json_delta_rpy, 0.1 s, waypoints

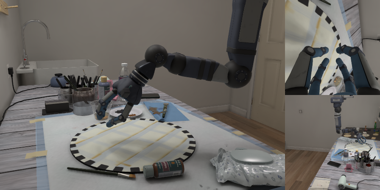R 420 -101 851, 62 -12 -78, 22 -92 32, 34, tips 0 -25 147, 25 0 146, 0 25 147, -25 0 147. Base. Camera 555 649 1117, -31 -92 -24, -95 32 0

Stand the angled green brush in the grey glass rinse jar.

{"arm": {"position": {"x": 41.0, "y": 65.3, "z": -10.1}, "rotation": {"roll": 6.3, "pitch": 3.8, "yaw": 0.1}, "thumb": {"thumb_x": 0.0, "thumb_y": 0.0, "thumb_z": 0.3}, "index": {"index_x": -0.2, "index_y": 0.0, "index_z": 0.2}, "middle": {"middle_x": 0.0, "middle_y": 0.3, "middle_z": 0.1}, "ring": {"ring_x": -0.1, "ring_y": 0.0, "ring_z": 0.2}}}
